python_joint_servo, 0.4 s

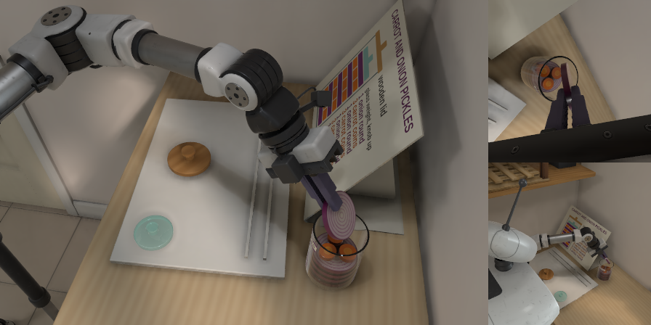R joints -74 96 81 101 86 59 -96, 831 148 185, 57 -23 -78, 72 -30 62, 7. Torso joints 603. Base. Camera 765 -260 717, -11 66 -75, 99 15 -1
arm.servo_j([-1.295, 1.684, 1.417, 1.760, 1.498, 1.033, -1.672])
arm.gripper.move(0.007)
torso.move(0.603)
base.move(0.000, 0.000, 0.000)

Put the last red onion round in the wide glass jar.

arm.servo_j([-1.315, 1.617, 1.458, 1.791, 1.569, 0.944, -1.670])
arm.gripper.move(0.000)
